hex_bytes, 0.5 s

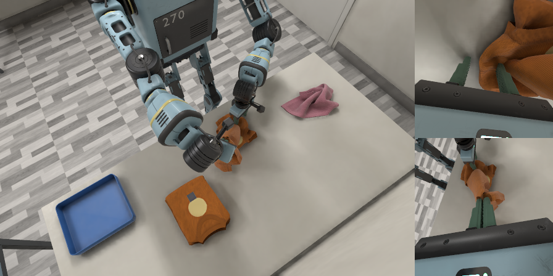R 3 715 321, 26 82 50, 89 0 -46, 2. L 86 984 565, -1 100 -1, -67 -2 -74, 50. Base. Camera 999, -6 90 43, 100 7 0

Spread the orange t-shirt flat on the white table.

800800800800800800FDF7FE8037FF7F18037F6983800800800
